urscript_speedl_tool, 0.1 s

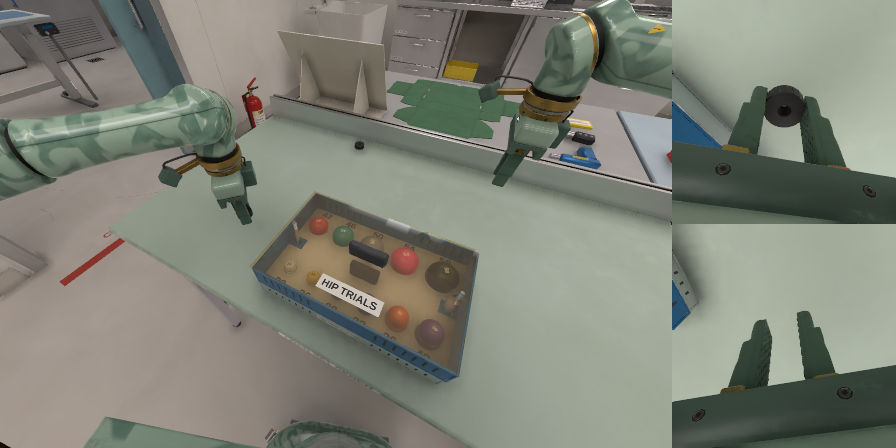R 322 295 376, 1 100 0, 46 0 89, 24. L -195 376 352, 0 100 1, -30 -1 95, 29. Base. Camera 456, 0 76 65, 100 0 0

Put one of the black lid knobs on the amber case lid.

speedl(in_tool([0.000, 0.000, 0.000, 0.00, 0.00, 0.00]), a=5) # right
rq_move(200) # right
speedl(in_tool([-0.163, -0.124, -0.151, 0.00, 0.00, 0.00]), a=5) # left
rq_move(255) # left
set_base([0.000, 0.000, 0.00])
